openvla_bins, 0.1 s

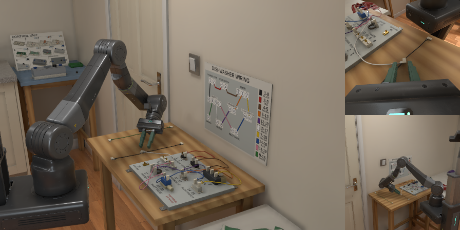R -117 128 1710, -22 82 -53, -96 -8 27, 26. Base. Camera 723, -1 -94 -34

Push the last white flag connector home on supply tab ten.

127 131 125 130 123 130 60 128 128 128
